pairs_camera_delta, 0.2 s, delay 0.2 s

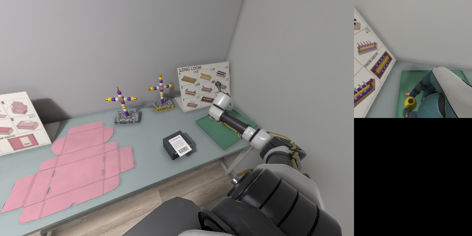R 289 -85 818, -19 18 97, 96 -17 22, 10, tips 15 29 124, 15 64 125, 7 44 66, -10 42 59, -22 40 54. Base. Head -35 41. Camera 628, 3 -71 -70

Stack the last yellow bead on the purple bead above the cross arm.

position x=-98 y=-22 z=-26 rotation rx=+0.3 ry=-9.5 rz=-9.3 grip=-10 thumb thumb_x=+1 thumb_y=+7 thumb_z=-2 index index_x=+1 index_y=-8 index_z=-2 middle middle_x=+0 middle_y=+0 middle_z=-3 ring ring_x=+0 ring_y=+2 ring_z=-3 little little_x=+0 little_y=+1 little_z=-1 | base forward=+0 left=+0 turn_left=+0.0 | head pan=-0.1 tilt=+0.0
